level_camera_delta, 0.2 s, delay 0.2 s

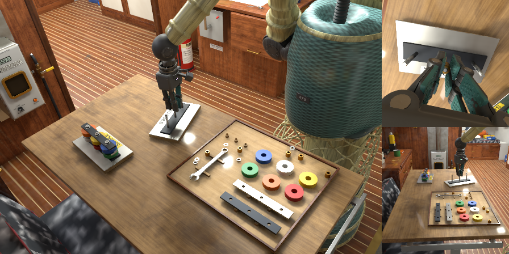R -129 717 985, -1 100 0, -50 0 -86, 11. Camera 1653, -6 64 76, 100 9 0

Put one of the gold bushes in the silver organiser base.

R500510500500500500497
